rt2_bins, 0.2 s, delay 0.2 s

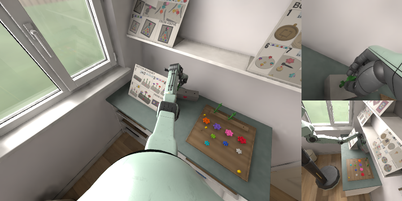R 851 -255 953, 1 -2 -100, 65 -76 3, 13, tips 20 39 149, 28 72 150, 5 71 150, -13 48 80. Base. Camera 107 0 1618, 64 0 -77, 0 -100 0

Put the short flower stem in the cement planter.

0 128 128 121 128 128 128 255 128 128 128 128 128 128 128 128 128 128 128 128 128 128 128
